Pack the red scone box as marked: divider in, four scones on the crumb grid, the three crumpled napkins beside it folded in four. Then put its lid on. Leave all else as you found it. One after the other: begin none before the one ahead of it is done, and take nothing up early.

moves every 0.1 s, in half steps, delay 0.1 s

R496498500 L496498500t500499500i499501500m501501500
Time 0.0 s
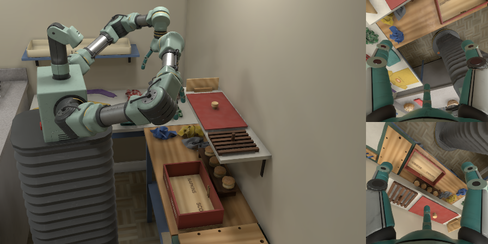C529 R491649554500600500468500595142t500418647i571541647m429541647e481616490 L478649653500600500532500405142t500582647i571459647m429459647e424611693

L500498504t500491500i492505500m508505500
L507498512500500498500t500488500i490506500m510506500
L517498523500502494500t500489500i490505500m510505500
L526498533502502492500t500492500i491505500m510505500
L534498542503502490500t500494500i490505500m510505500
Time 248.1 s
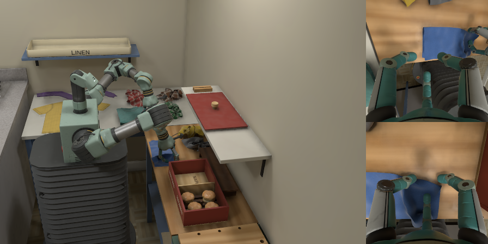C529 R496779657533594507472517406050t500466647i529517646m472516646e479682596 L469751714526595480563468429050t500533647i528484647m471483646e406697777

R514500493
R514500493m499500500
R512500493m499501500
R508498496
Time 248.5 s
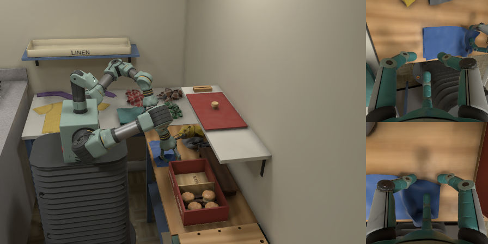C529 R499779656533594507472517406050t500466647i529517646m472516646e480682595 L469751714526595480563468429050t500533647i528484647m471483646e406697777

R506498496
hold
hold
hold
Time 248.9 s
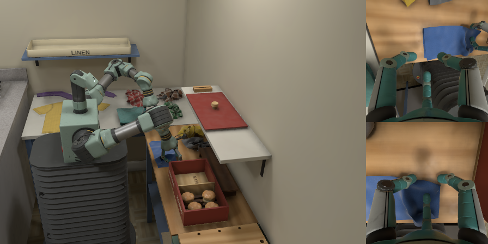C529 R500779656533594507472517406050t500466647i529517646m472516646e480682595 L469751714526595480563468429050t500533647i528484647m471483646e406697777

R498490498502504500500m499502501
R496478500504512502500
R492464500506520506500
R490452503508528508500m500499500
R488452503511534509500e490478493
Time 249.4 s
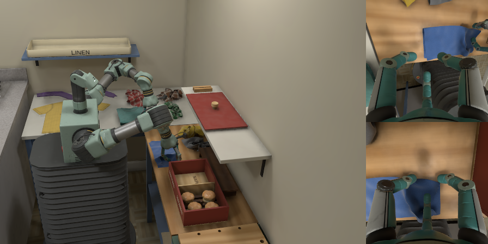C529 R499775656531595507462519409051t500466647i529517646m471518647e479680593 L469751714526595480563468429050t500533647i528484647m471483646e406697777

R486456505511540509500e490482499
R482468507511542511500
R478476509509544510500
R475482511509546510500
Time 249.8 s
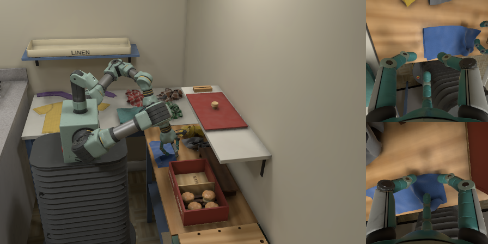C529 R497769657528596506443521420051t500466647i529517646m471517647e478678593 L469751714526595480563468429050t500533647i528484647m471483646e406697777

R473484516509546510500
R471486518509544510500
R471486520509544510500
R469488520507544510500
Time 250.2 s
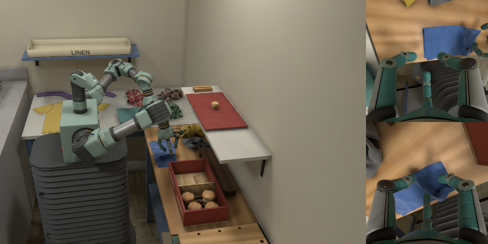C529 R492767660524597503423521440051t500466647i529517646m471517647e477677595 L469751714526595480563468429050t500533647i528484647m471483646e406697777

R469488522508544508500
R469492522508544508500
R469492522508544508500
R469494520509544510500
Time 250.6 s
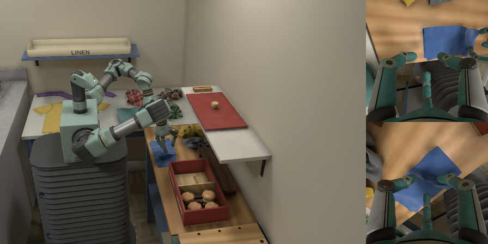C529 R487765664520598502409519463051t500466647i529517646m471517647e477677599 L469751714526595480563468429050t500533647i528484647m471483646e406697777

R469494520509544510500
R471496518509544510500
R475496515507546510500
R477498515504546508500
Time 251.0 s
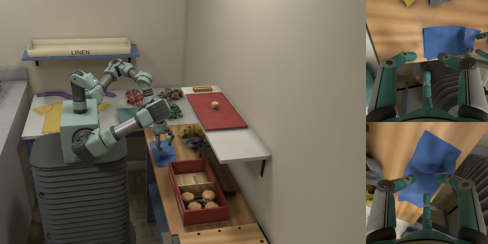C529 R482765668515599503402515490051t500466647i529517646m471517647e477679602 L469751714526595480563468429050t500533647i528484647m471483646e406697777

R477498513502546508500
R477500513502544508500e497504524
R477502511502544508500
R479504511502546506500
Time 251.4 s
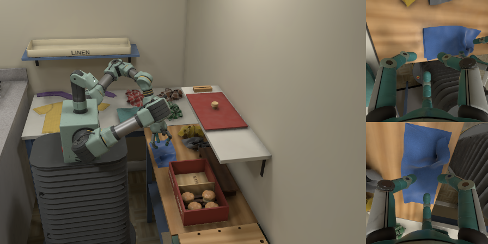C529 R478765671510599501402510517051t500466647i529517646m471517647e477680605 L469751714526595480563468429050t500533647i528484647m471483646e406697777

R481506511502546506500
R481506511502546508500
R481508511502544508500
R480508509502546508500
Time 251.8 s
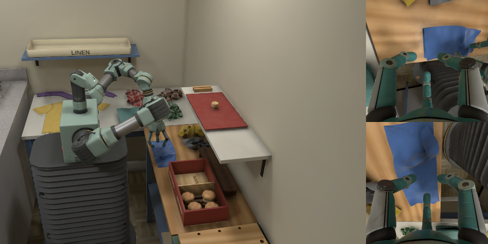C529 R475767674506600500412505546051t500466647i529517646m471517647e477681609 L469751714526595480563468429050t500533647i528484647m471483646e406697777

R482510509502544506500
R484510507502542506500
R484510507502536506500
R488508505500530506500
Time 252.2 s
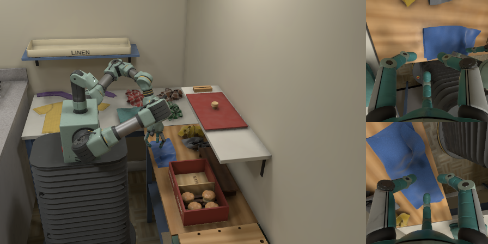C529 R472768675502600500424502565051t500466647i529517646m471517647e478683610 L469751714526595480563468429050t500533647i528484647m471483646e406697777

R490506503500522504500
hold
hold
hold
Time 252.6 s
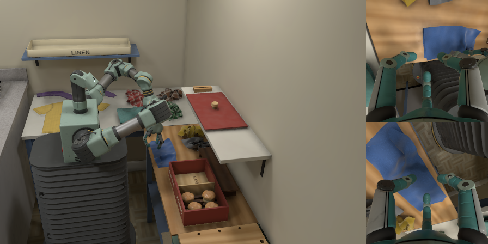C529 R471770676500600500433500574051t500466647i529517646m471517647e478685611 L469751714526595480563468429050t500533647i528484647m471483646e406697777

R498504498
R500510496500500502500
R500520496
R500526496500500504500
R500534496
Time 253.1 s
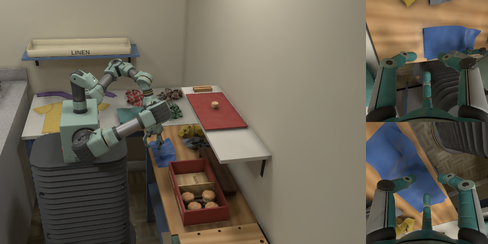C529 R471772676499600500433500574051t500466647i529517646m471517647e479687611 L469751714526595480563468429050t500533647i528484647m471483646e406697777

R500538496500500504500
R500538496
R500534498500500504500
R500524498
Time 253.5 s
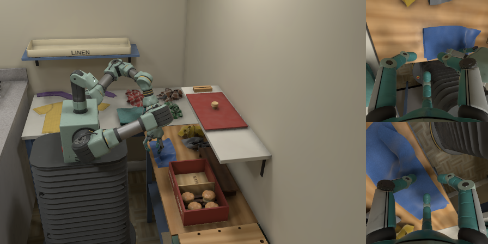C529 R471779676497600500433498574051t500466647i529517646m471517647e481692612 L469751714526595480563468429050t500533647i528484647m471483646e406697777

R500518498
hold
hold
Rt500501500
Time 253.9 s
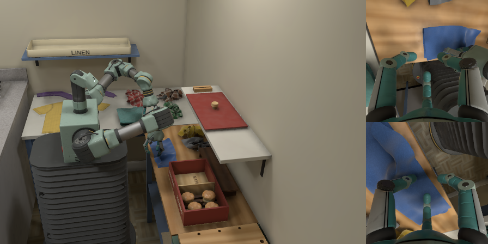C529 R471782676496600500433498574050t500467647i529517646m471517647e481693612 L469751714526595480563468429050t500533647i528484647m471483646e406697777

hold
R498502496
Rt500502500i499499500m502499500
Rt500505500i496498500m505497500
Rt500505500
Rt500505500i496498500
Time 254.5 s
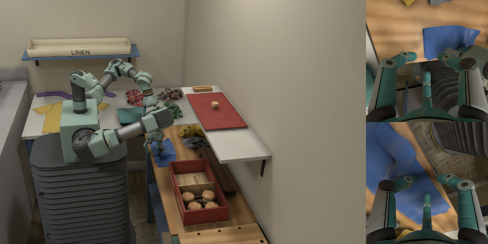C529 R471782676496600500433498574045t500470647i527515646m474516647e481693612 L469751714526595480563468429050t500533647i528484647m471483646e406697777

Rt500505500i496498500m504497500
Rt500505500i496498500m504497500
Rt500505500i496498500m504497500
Rt500505500i496498500m504498500
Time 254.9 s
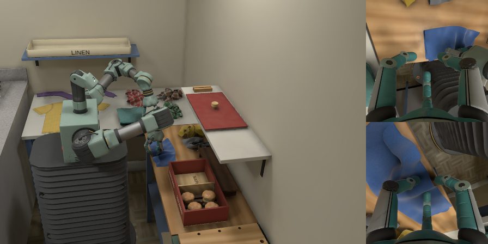C529 R471782676496600500433498574034t500475647i522513646m478513647e481693612 L469751714526595480563468429050t500533647i528484647m471483646e406697777

Rt500505500i496498500m504498500
Rt500505500i496498500m504498500
Rt500505500i496498500m504498500
Rt500505500i496497500m504498500
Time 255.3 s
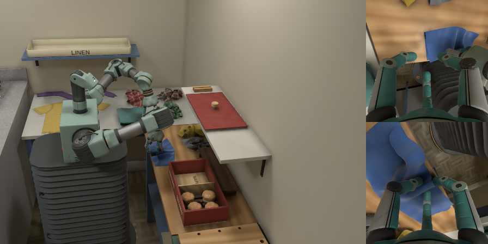C529 R471782675496600500433498574024t500481646i518511646m482510646e481693612 L469751714526595480563468429050t500533647i528484647m471483646e406697777

Rt500504500i496497500m504498500
Rt500505500i496497500m504497500
Rt500505500i496498500m504497500
Rt500505500i496498500m502498500
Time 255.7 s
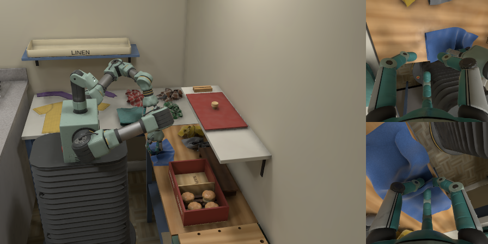C529 R471782676496600500433498574016t500485647i514508647m485509647e481693612 L469751714526595480563468429050t500533647i528484647m471483646e406697777

Rt500500499i495497500m500499500
Ri495497500
Ri495497500
Rt500499500i494496499
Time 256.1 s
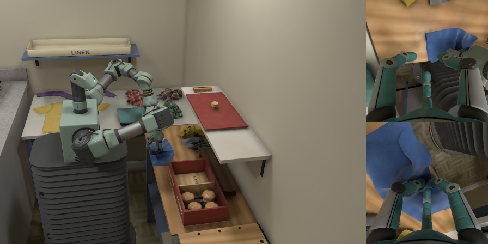C529 R471782676496600500433498574011t500486646i510506648m485508647e482694612 L469751714526595480563468429050t500533647i528484647m471483646e406697777

Ri494496499
Rt500499500i494496499m500501500
Ri496497499
Rt500506497i491495494m509496496
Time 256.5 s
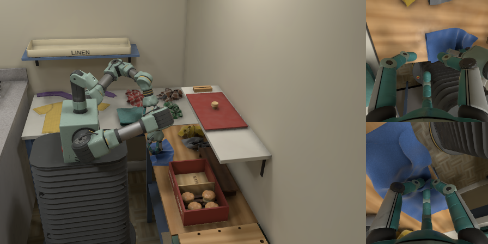C529 R471782676496600500433498574010t500485646i506503648m485508647e482694612 L469751714526595480563468429050t500533647i528484647m471483646e406697777

Rt500515493i482490486m519490489
Rt500521489i475486478m527486482
hold
hold
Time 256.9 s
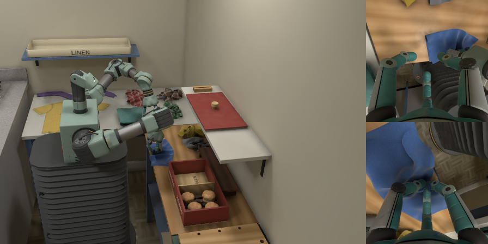C529 R471782675496600500433498574001t500489645i502503645m490506645e482694612 L469751714526595480563468429050t500533647i528484647m471483646e406697777

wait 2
R498498498500500498500 L506498496502504500500
R498498498502500494500 L514500495504510502500
R498498498503500486500 L526502493506518502500
R498496498505500482500 L533502490508524502500
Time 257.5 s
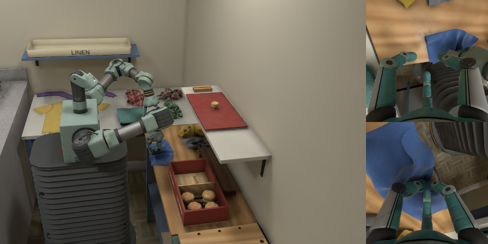C529 R471782675499600500433499574001t500489645i502503645m490506644e481693612 L471751713524595481559470425050t500533647i528484647m471483646e409696775

R496494498505500478500 L539504486510528499500
R496494496505500476500 L541506482512532499500
R496494496507500474500 L541508478512534499500
R496494496507500474500 L539510474512534501500
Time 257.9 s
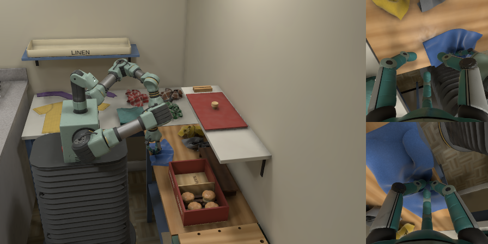C529 R471782675511599502433506574001t500489645i502503645m490506644e480690614 L477753711521596483547474415050t500533647i528484647m471483646e414695772

R496494498507500474500 L534510470512534501500
R496494498507500474500 L530512466512534501500e552486461
R496496498505500476500 L526512462512536501500
R496496496505500478500 L524514457512534501500
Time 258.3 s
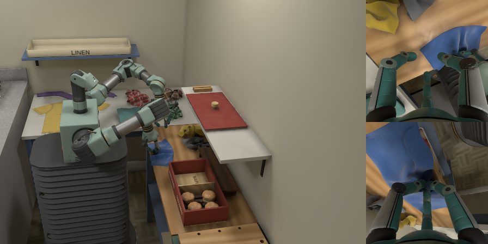C529 R471781676527596506435513574001t500489645i502503645m490506644e477685617 L483755707517598486529481406050t500533647i528484647m471483646e423693766

R496496498503500484500e495502514 L521516451512534501500
R496496498503500488500 L521520447512534503500
L523520445512534503500
L523522443512534503500
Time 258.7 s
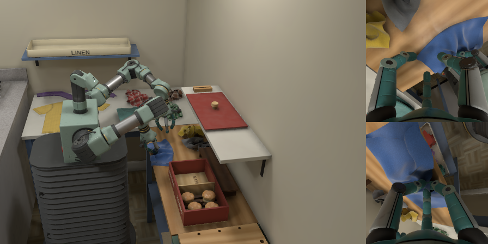C529 R471781676536593508436518575001t500489645i502503645m490506644e475684620 L488759698512599490506489401050t500533647i528484647m471483646e435691756

L523526441512534503500
L521528443512534503500
L521532445512534503500
L521536451510530503500
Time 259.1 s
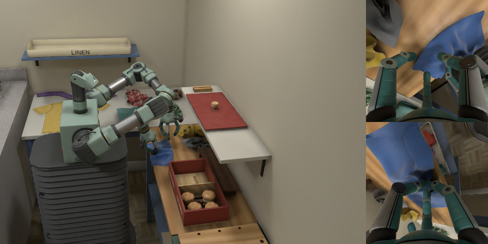C529 R471781676536593508436519575001t500489645i502503645m490506644e475684620 L492764688508600495486497401050t500533647i528484647m471483646e444691745

L518538457510526505500
L516536463508522504500
L510528471506516504500
L507522480504512502500
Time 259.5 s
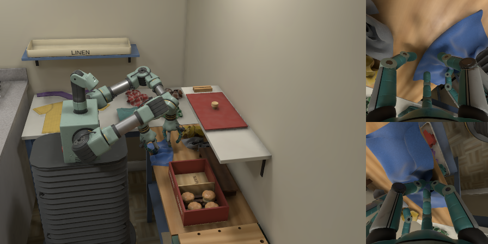C529 R471781676536593508436518575001t500489645i502503645m490506644e475684620 L494770682505600500473501404050t500533647i528484647m471483646e450693738

hold
L500504494
hold
L498498498
hold
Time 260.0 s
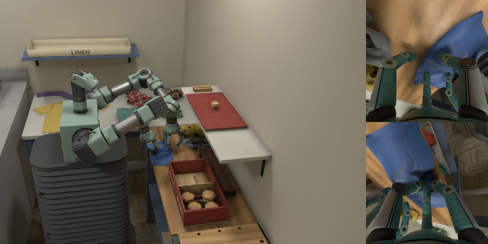C529 R471781675536593508436518575001t500489645i502503645m490506644e475684620 L495772680504600501469502405050t500533647i528484647m471483646e452694734

hold
L498502498
L498508498
L498516498
L498520498
L498526498
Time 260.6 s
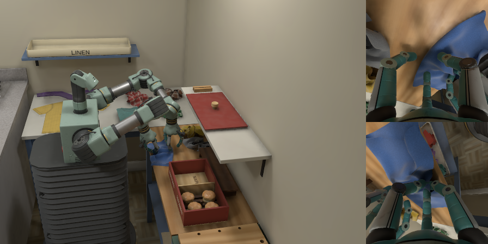C529 R471781675536593508436518575001t500489645i502503645m490506644e475684620 L495774680504600501469502405050t500533647i528484647m471483646e452695734

L496528498
L496528498
L498524498
L500518498
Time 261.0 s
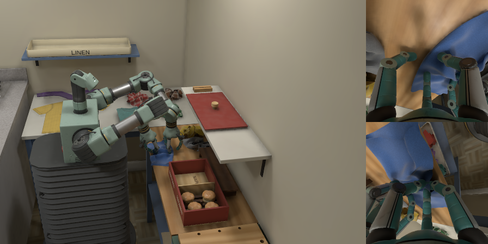C529 R471781675536593508436518575001t500489645i502503645m490506644e475684620 L495780680504600501469502405050t500533647i528484647m471483646e454699734

L498514498
hold
hold
hold
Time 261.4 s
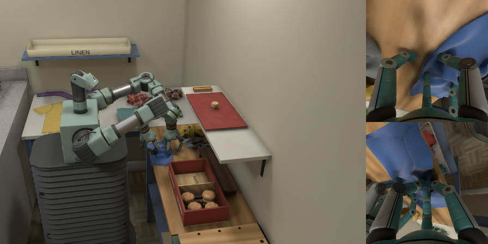C529 R471781675536593508436518575001t500489645i502503645m490506644e475684620 L495782680504600501469502405050t500533646i528484647m471483646e454700734

Lt500496500i495503499m503502500
L496500498
L494500498t500495500i495503499
Lt500496500i496502500m503502500
L494500498t500496500i496502500
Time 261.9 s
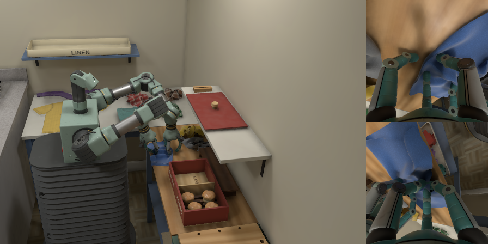C529 R471781675536593508436518575001t500489645i502503645m490506644e475684620 L494782680504600501469502405042t500529646i524486646m474484646e454700735

L494500498t500496500m503502500
L494500498t500496500i496502500
L494500498t500496500i496502500m503502500
L494500498t500496501m503502501
